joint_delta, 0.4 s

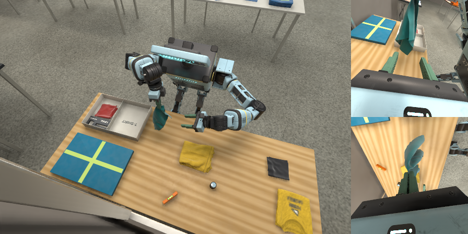R joints 160 9 -89 60 115 -102 136, 553 -34 379, 17 12 -98, -97 -15 -19, 2. L joints 123 50 -70 96 139 -61 -48, 538 112 274, 0 -92 -40, -100 0 1, 57. Torso joints 312. Base. Camera 1046 248 1136, -50 -19 -84, -33 94 -2

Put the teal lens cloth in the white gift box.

R495503499507499505503498 L511432497484474541541495 T504 B500500500
